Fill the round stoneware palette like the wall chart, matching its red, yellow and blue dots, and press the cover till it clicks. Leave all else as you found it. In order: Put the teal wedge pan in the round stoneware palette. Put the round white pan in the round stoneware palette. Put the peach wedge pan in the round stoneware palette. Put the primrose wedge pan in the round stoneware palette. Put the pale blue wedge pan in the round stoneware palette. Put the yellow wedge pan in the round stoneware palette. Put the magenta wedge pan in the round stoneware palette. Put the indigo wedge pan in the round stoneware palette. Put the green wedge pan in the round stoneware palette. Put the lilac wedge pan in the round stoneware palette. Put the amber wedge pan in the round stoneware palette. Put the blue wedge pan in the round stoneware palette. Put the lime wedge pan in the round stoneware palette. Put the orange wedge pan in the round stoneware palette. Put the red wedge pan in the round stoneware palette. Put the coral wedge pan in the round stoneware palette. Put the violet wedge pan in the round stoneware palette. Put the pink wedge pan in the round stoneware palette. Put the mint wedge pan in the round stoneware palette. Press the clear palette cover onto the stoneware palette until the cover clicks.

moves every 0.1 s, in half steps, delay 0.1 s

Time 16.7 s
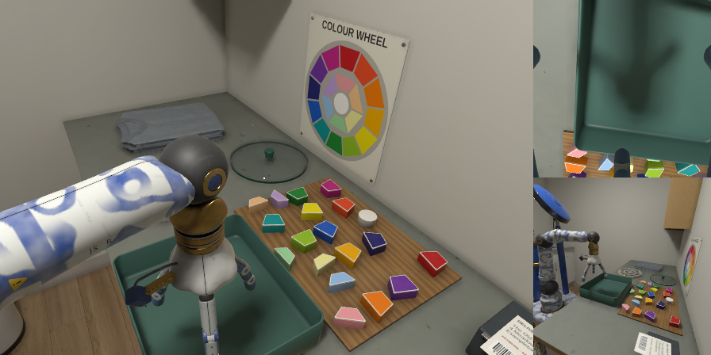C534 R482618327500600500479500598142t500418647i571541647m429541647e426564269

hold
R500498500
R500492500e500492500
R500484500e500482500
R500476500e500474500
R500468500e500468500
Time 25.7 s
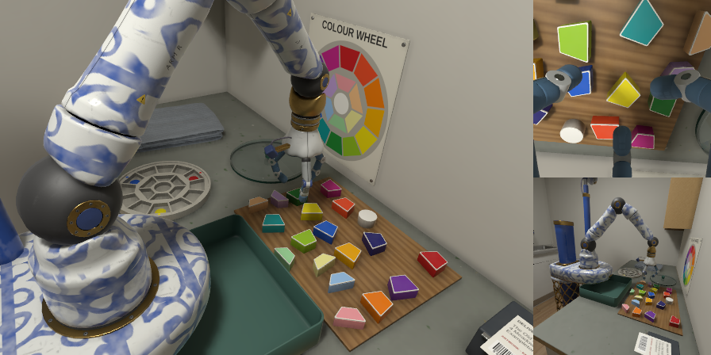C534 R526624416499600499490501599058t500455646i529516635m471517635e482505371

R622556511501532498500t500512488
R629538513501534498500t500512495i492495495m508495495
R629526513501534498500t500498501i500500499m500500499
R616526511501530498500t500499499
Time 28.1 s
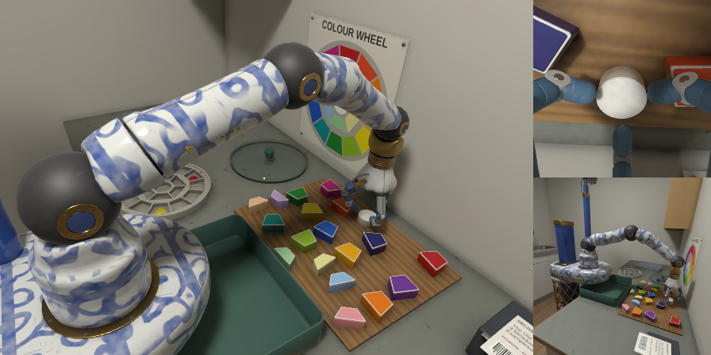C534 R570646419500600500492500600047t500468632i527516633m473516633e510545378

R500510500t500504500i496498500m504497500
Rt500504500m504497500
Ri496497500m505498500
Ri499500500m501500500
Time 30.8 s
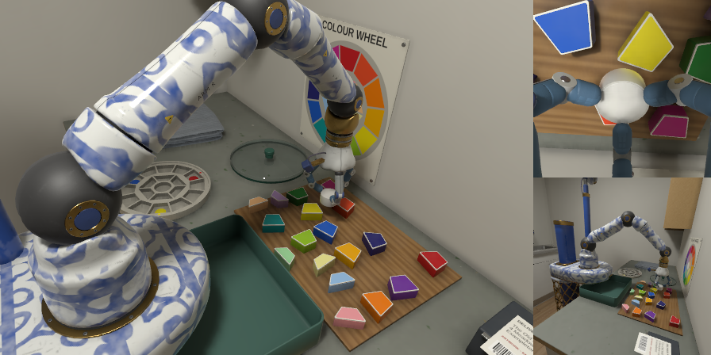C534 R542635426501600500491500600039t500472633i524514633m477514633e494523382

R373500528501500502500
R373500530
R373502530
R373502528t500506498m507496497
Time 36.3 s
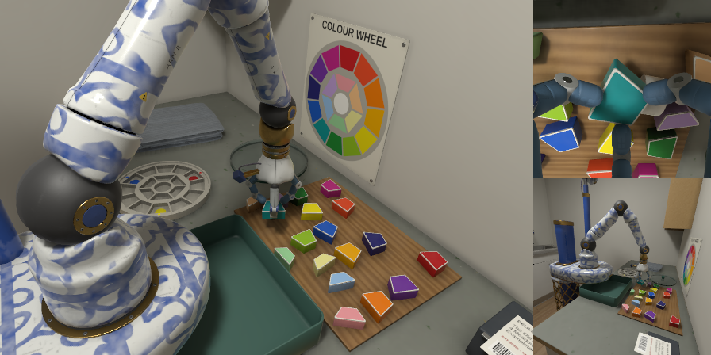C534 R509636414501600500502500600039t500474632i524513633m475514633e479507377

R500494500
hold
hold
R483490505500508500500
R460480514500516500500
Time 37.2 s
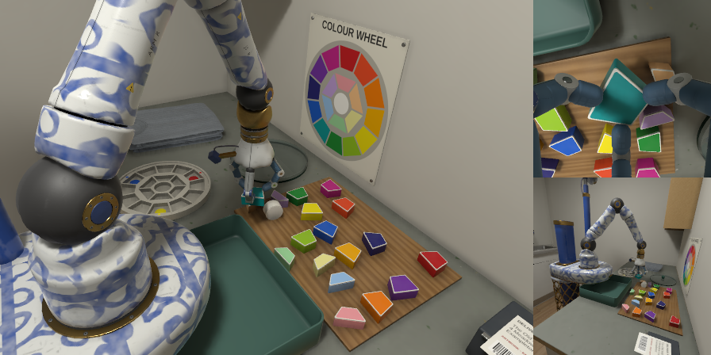C534 R494629420501600501524499597039t500474632i524513633m475513633e467501377

R369510544501554502500
R367514544502556501500
R365516543502556501500
R367516542502556501500e409518525
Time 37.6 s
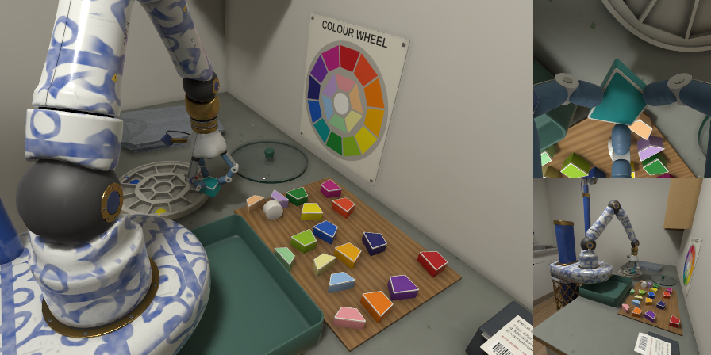C534 R470630428501600501555498583039t500474632i524514633m475513633e450501383

R367514544503556503500e406522522
R367514544503554503500
R367516544502554501500
R372520541502552501500
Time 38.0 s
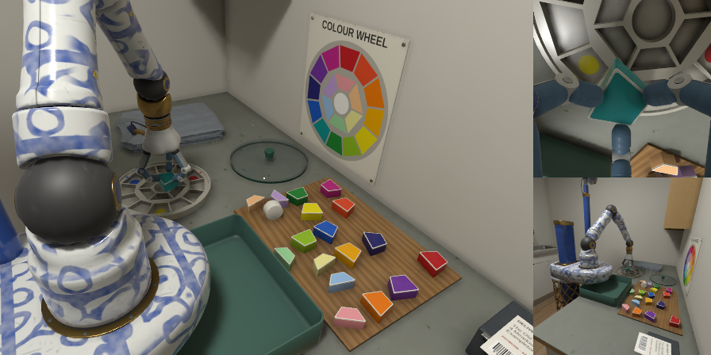C534 R438633439501600502587498550039t500474632i524514633m475513633e430506388

R386526537503546503500
R409528530503538503500
R441524520502526501500t500503499m511498495
R466516510501516502500
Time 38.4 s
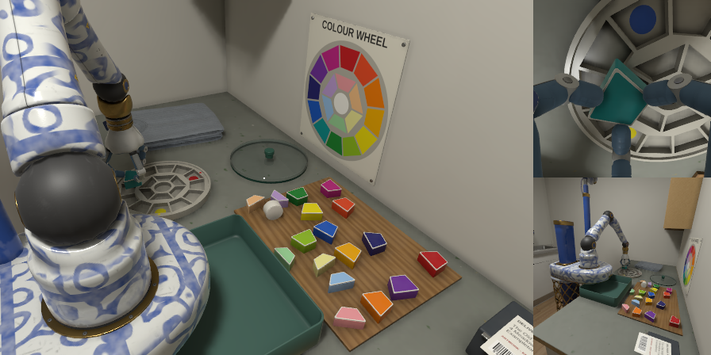C534 R415639447501600503598498518039t500474632i524514633m475514633e413515391

R485508505501508502500
Ri490498496
R501500502
hold
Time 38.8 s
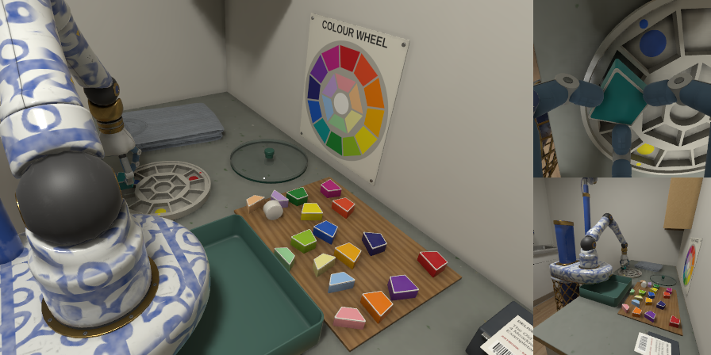C534 R410641449501600503599499511039t500474633i524514633m475514633e410518392

hold
R502506499500498500500t500502499
R502514501
R501516502i490498495
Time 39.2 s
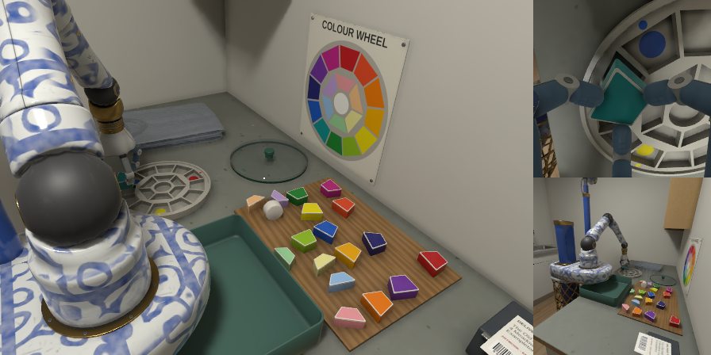C534 R410642449501600503599499511039t500474633i524514633m475514633e410518392

R500514500
R499512498
R502510499
R500508500
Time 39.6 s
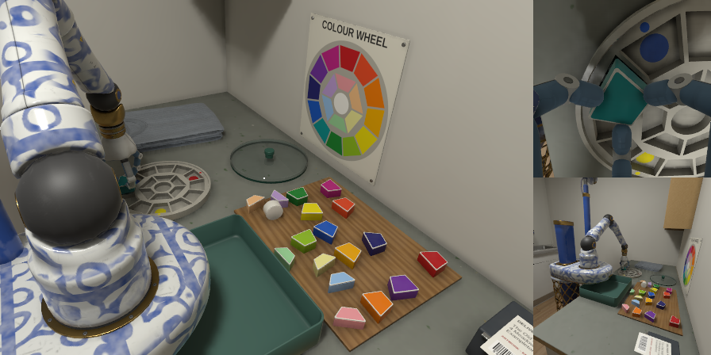C534 R410644449501600503599499512039t500474633i524514633m475514633e410520394

R500506500
hold
hold
hold
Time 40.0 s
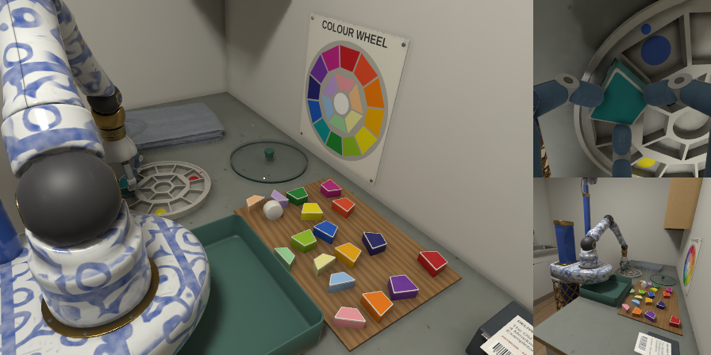C534 R410646449501600503599499512039t500474633i524514633m475514633e410521395

R502506499
R502512499
hold
Rt500501499i492499496m508498496
Rt500501500i497500499m503499499
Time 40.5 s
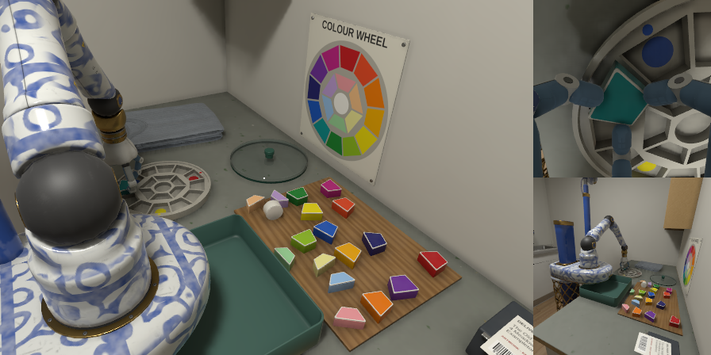C534 R410648449501600503599499512039t500474633i524514633m475514633e410522395

R500496500t500499500i501500500m499500500
R500484500i501501500m499501500
R502474499500498500500
R516472497498496501500t500495500i503502500m497502500
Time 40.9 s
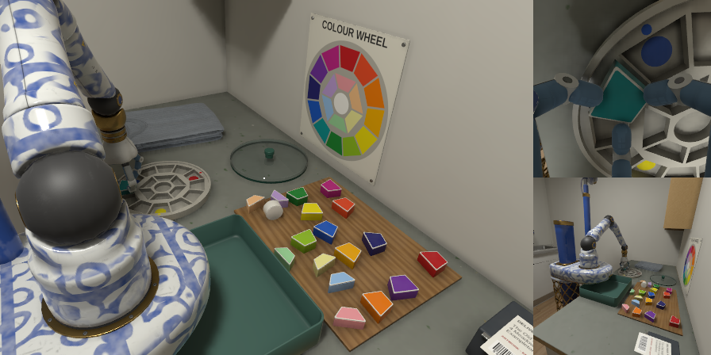C534 R410647449501600504599499512039t500474633i525514633m475514633e410521395

R536470493498492501500t500492504i508504506m492505506
R574468488500484500500t500488510i512507513m488507513
R607464482500478500500t500486513m488507513
R626470481498474499500i508505508m493504508
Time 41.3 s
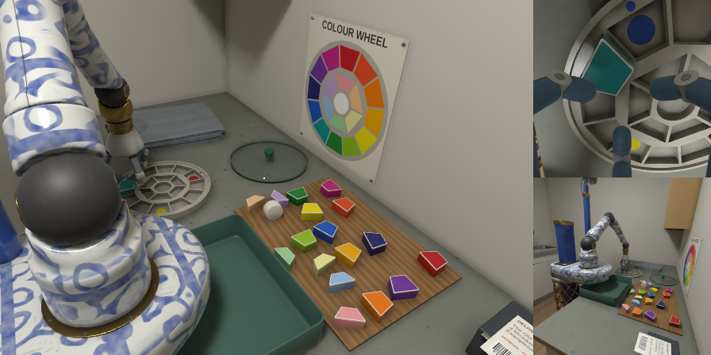C534 R418640448500600503598499518056t500466637i532518639m468518639e416516393

R630480480498474499500i503502503
R632484479498474499500
R633484477498472499500
R631484477499472498500t500499500
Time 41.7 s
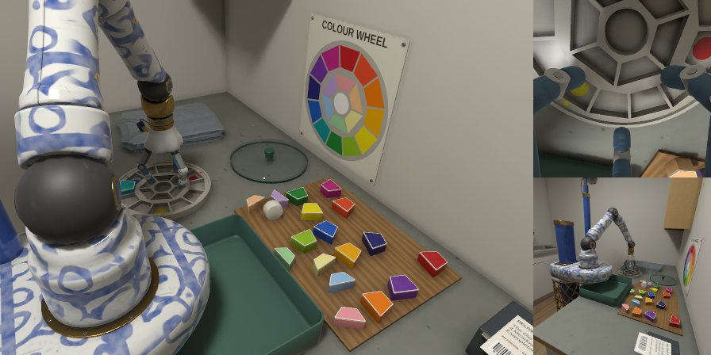C534 R445635443500600502593499537074t500456647i539523647m461523647e433509392

R630486480499474498500t500499500
R632486479498474499500
R632484479498472499500
R629484478499472498500
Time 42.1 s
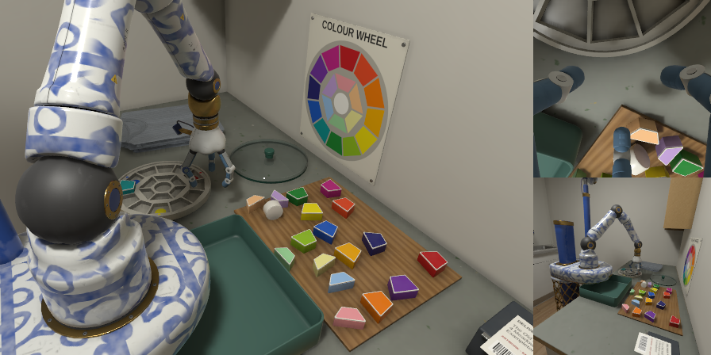C534 R473632438500600501584499554075t500455647i539523647m461523647e451507390

R628486480499474498500
R614500482498476501500
R592514485498480501500
R562518490499488498500
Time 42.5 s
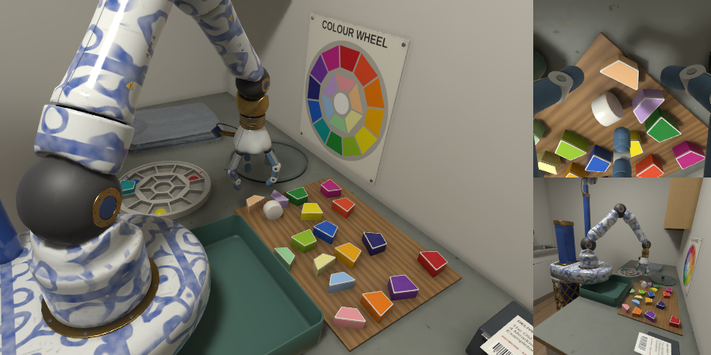C534 R499630434500600501572500570075t500455647i539523647m461523647e466509388

R536514493499492498500
R516506497
R506502498
hold
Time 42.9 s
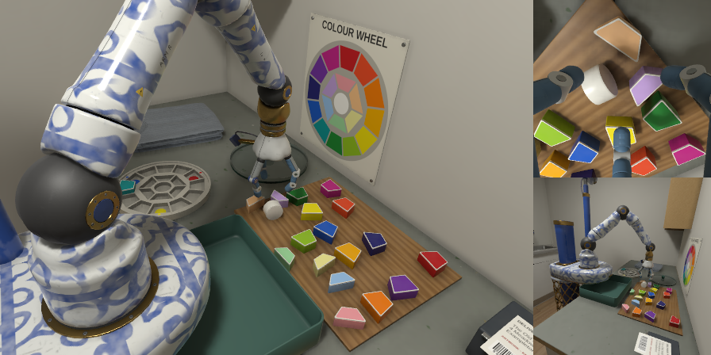C534 R508633432500600500567500575075t500455647i539523647m461523647e472512388

hold
R502506491502502499500t500503498i498498498m503499498
R506512479t500508493i493496492m507496492
R509518466500504500500t500511489i489494487m510494487
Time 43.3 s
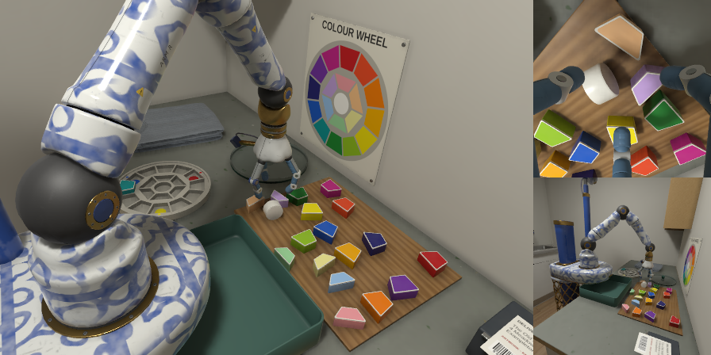C534 R509634431501600501567499574071t500457646i538522646m462522646e472512388

R511522459500506500500t500511490i494497494m506496494
R509520466t500506498i496498499m503498499
R506512479500502500500t500496503i499499498m501500498
R503506491t500498500i497498495m503499495
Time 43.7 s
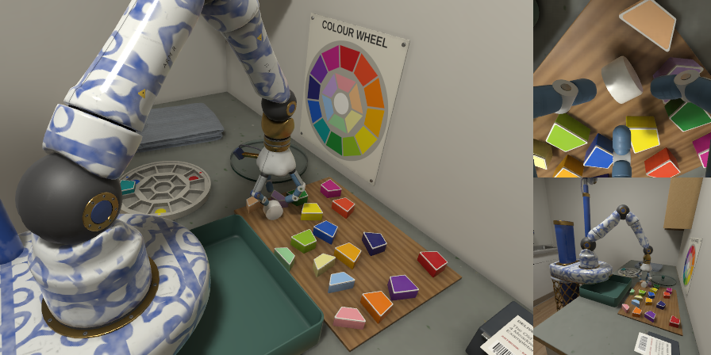C534 R510638424501600501569499572051t500468636i530517638m470517638e475512386

Rt500500496i498499495
Rt500504495i501501500m499500500
Rt500503498i498499499m503498499
Rt500500499i500500499m500500499
Rt500499501i499499499m501499499
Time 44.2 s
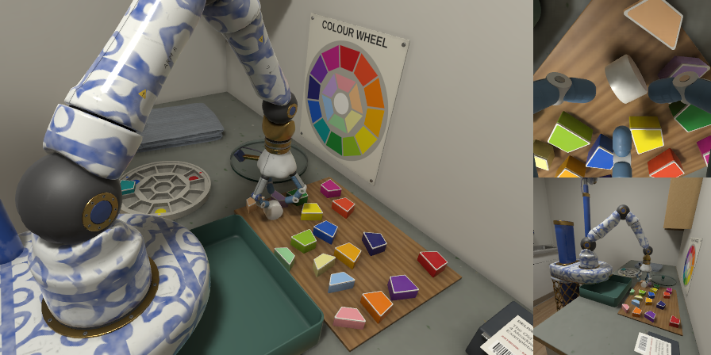C534 R511639423501600501569499572048t500468634i528516634m472516634e476512386

Rt500500499m499501499
Ri501500500
R500500500
R498508501500498500500t500501499
R496518501500496500500
R498526501500496500500
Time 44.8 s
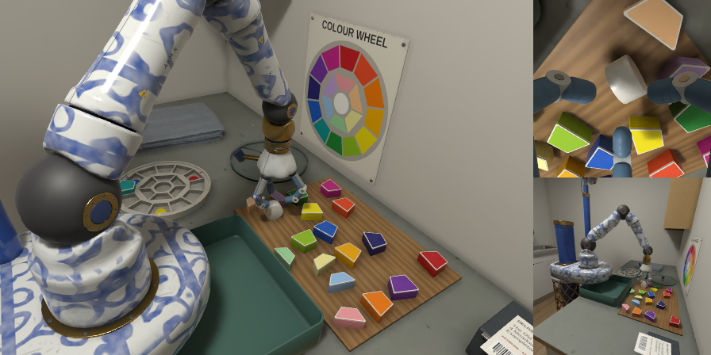C534 R511639423501600500569499572047t500468633i527516633m473516632e476512386

R500526500
R500524500
R500520500
R500516500
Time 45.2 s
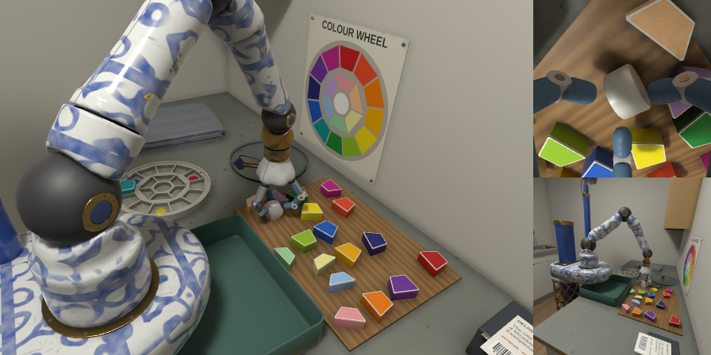C534 R511645423501600500568499573047t500469633i528516633m473516632e478515388

R500512500
hold
hold
Rt500502500i497499500m502498500
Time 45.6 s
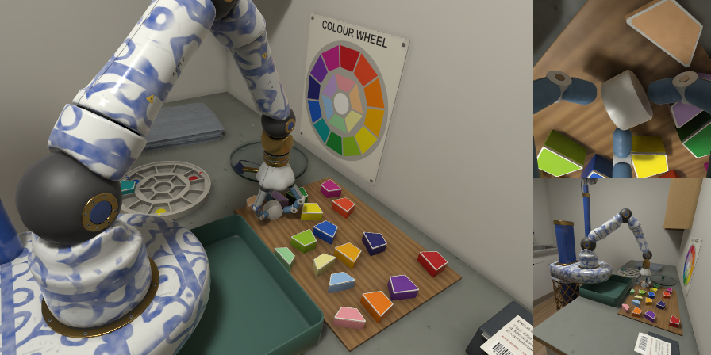C534 R510647423501600500568499573047t500469633i528516633m473516632e479517390

R500500500t500504500i495498500m504497500
R500502500
Ri496497500m504498500
Rt500506500i496497500m504498500
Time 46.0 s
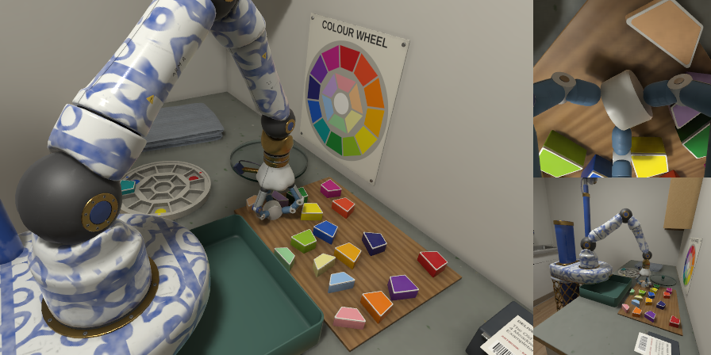C534 R510648423501600500568499573039t500472633i523514633m476514632e479517390

Ri496497500m504498500
Rt500501500i498499499m501500500
Rt500500498i495497496m504499497
Rt500502497i492496495m507497496
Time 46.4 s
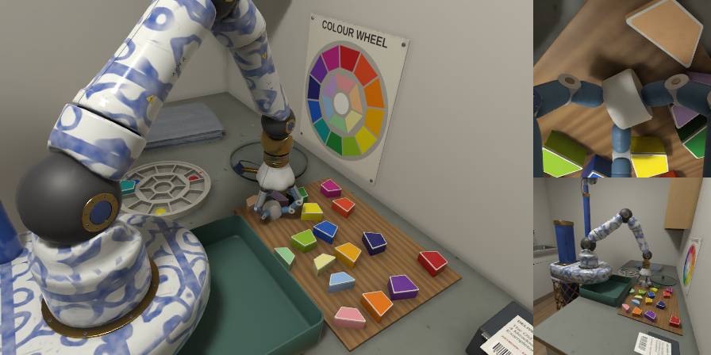C534 R510648423501600501568499573035t500475633i523513633m477512633e479517390

Rt500504497i491496495
Rm507498497
Ri492496496
Rm507500497
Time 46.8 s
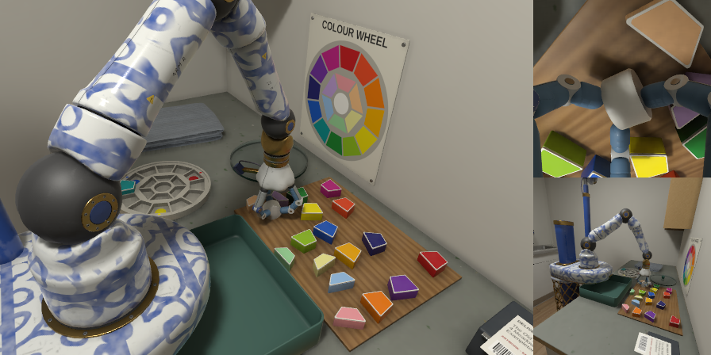C534 R510648423501600500568499573033t500476631i522512632m478510632e479517390

Rt500502499
hold
Rm507501497
R500498500
R500496500
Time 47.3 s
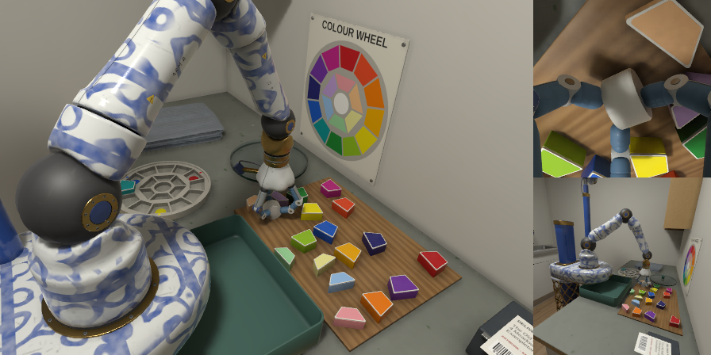C534 R510648423501600500568499573033t500476631i522512632m479510631e479517390

R500494500i492497496
R500492500
R500490500
hold
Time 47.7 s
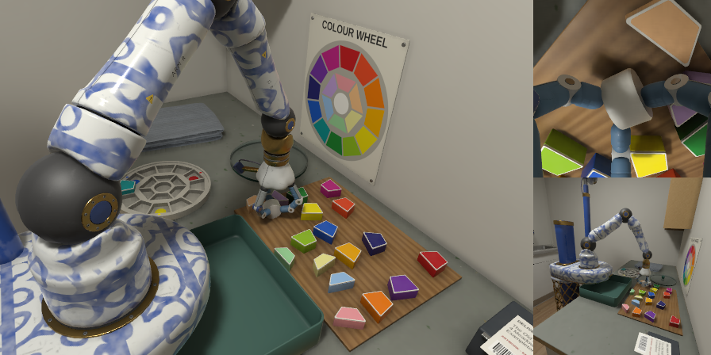C534 R510647423501600500568499573033t500476631i522512632m479511631e478517389

hold
Rm507501497
R500498500
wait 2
R506500492t500501500m507501497
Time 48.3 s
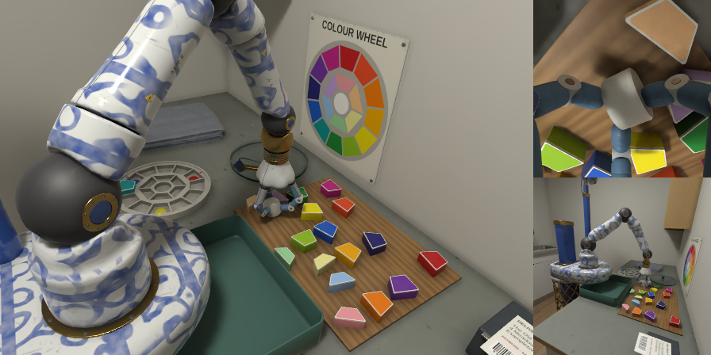C534 R510646423501600500568499573033t500476631i522512632m479511631e478516389

R511498482
R519498471
R523500466
R525502465m507501497e514500490
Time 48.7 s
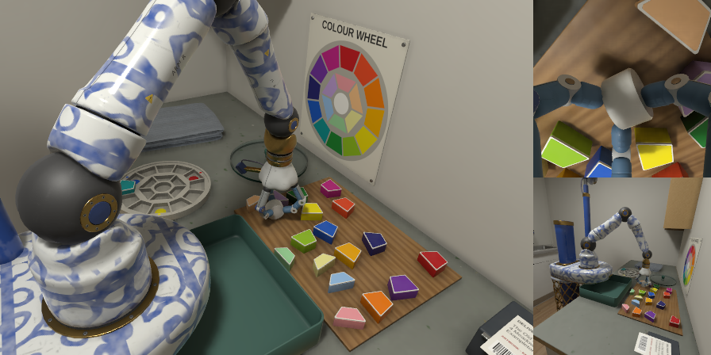C534 R513646420501600501568499573033t500476632i522512632m479511631e480515387

R522502470
R515506479
R509508487
R503506495
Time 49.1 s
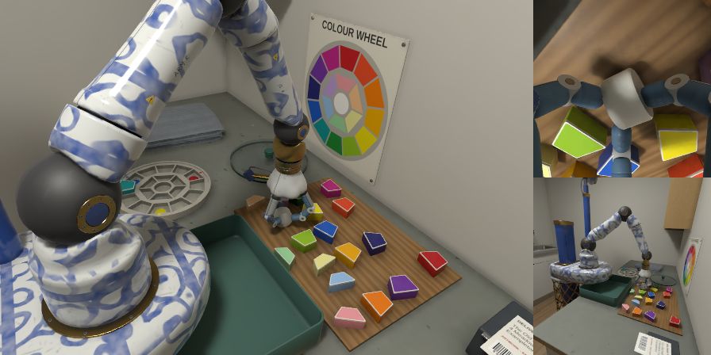C534 R517646414501600501568499573033t500476632i522512632m479511631e482515385

R499504498i491497496
Ri492498497m505501498
Rt500499500i495499498m503501499
Rt500499500i498499500m501500500
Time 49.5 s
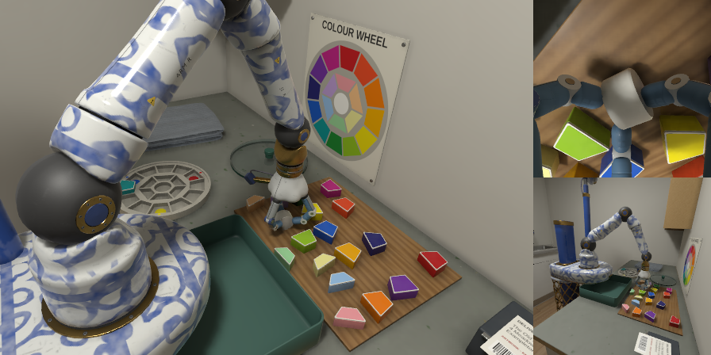C534 R517648413501600500568499574033t500476632i522512632m479511631e483516385

Ri501500500m500501500
Rt500499500m499501500
R500500500t500498500i501501500m498501500
Rt500497500i502501499m498502500
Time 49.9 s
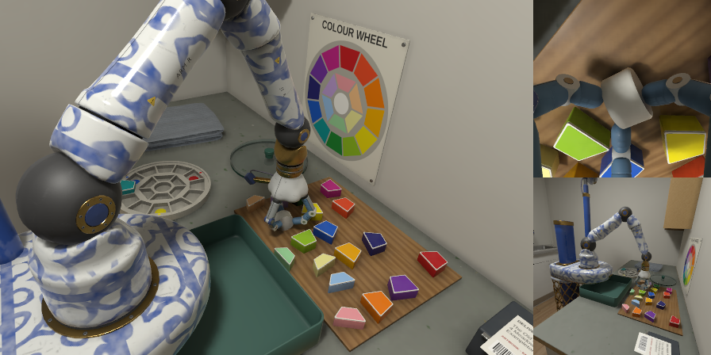C534 R517648413501600500568499573035t500475632i524513633m478512632e483516385

Rt500495500i504503500m496503500
Rm496503500
Ri502502500
Rt500498501m498501501
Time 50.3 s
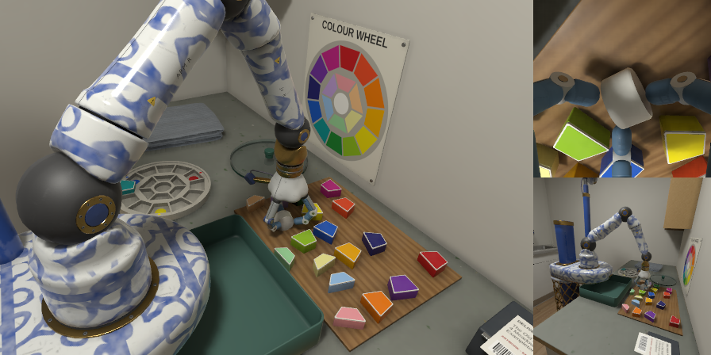C534 R517648413501600500568499573044t500470632i527515633m475514632e483516385

hold
R500496500
R500490500
R500478500
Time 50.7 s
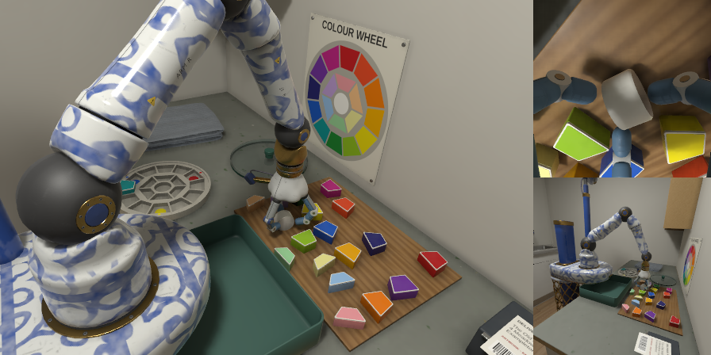C534 R517648413501600500568499573047t500468633i527516632m473515633e483516385

R500468500
R500460500
R500460500498498501500t500498502i503502503m497502503
R499472502498488501500t500495507i508504510m492505510
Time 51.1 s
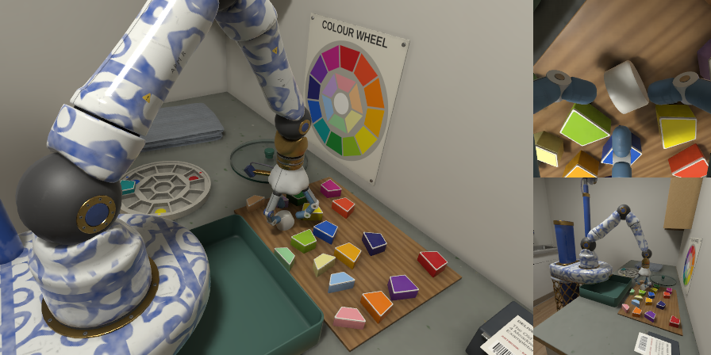C534 R517641413501600501568499573047t500468633i527516632m473515633e481512383

R498486507500472500500t500488513i509505512m491505512
R497490511500448500500t500489511i509505511m491506510
R494488514500428500500
R493486517500418500500
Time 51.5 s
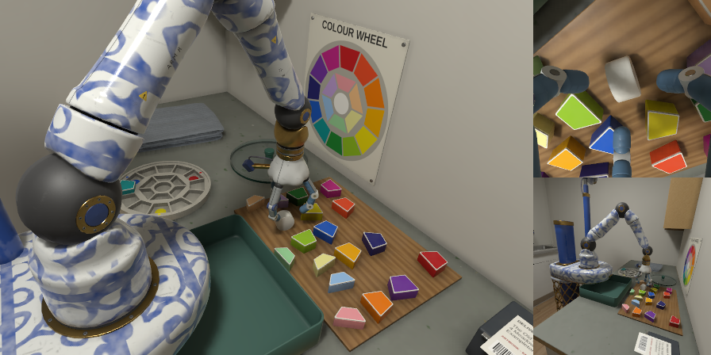C534 R517637414501600500551500586069t500458644i537521644m463521644e480510380

R493486519500418500500
R494486516500426500500t500499500
R496488514500440500500
R497492509500458500500
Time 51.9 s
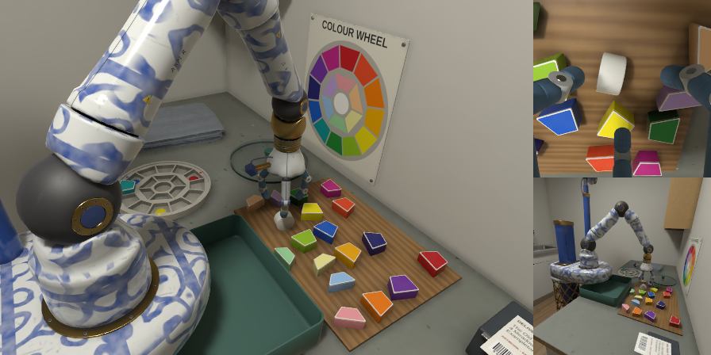C534 R515634418501600500496500600074t500455646i540523647m461523646e482509377

R497496505500476500500
R499498502500488500500
hold
hold
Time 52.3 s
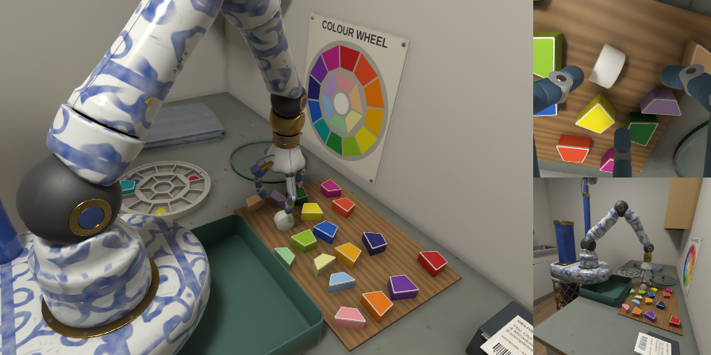C534 R515633419501600500474500597075t500455647i540523647m461523646e483509376

R499522498500498500500
R499540498500496500500
R500542500
R501530502500498500500
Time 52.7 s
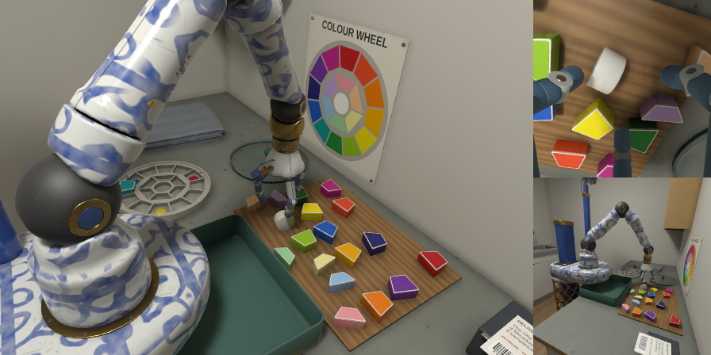C534 R515637419501600500472500596075t500455647i539523647m461523646e485511378

R497516505
R496504507
R497496511
R496492514
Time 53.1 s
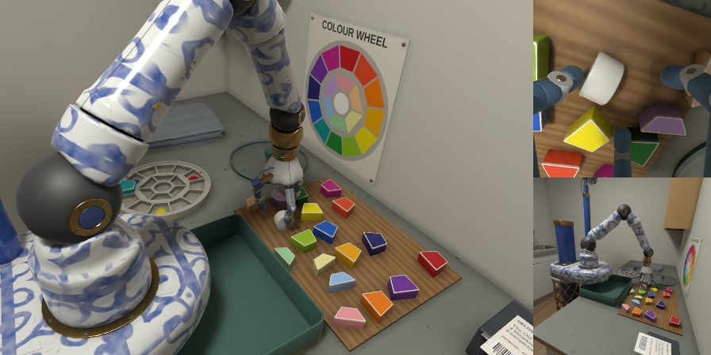C534 R515642420501600500471500596075t500455647i539523647m461523646e486514380

R496490514
R496490514
R496492514
R494494514
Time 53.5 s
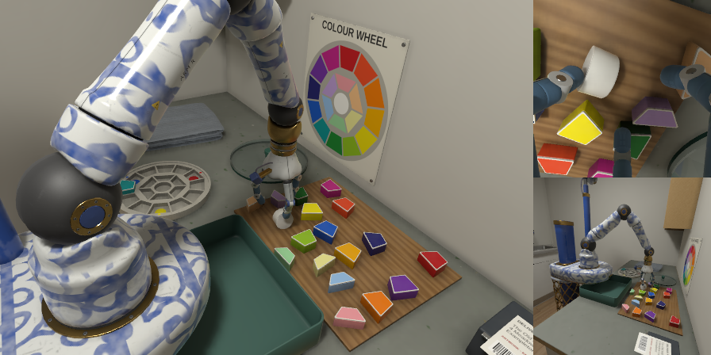C534 R514640423501600500471500596075t500455647i539523647m461523646e485514381

R494494516
R494496516
R494498516
R496498516
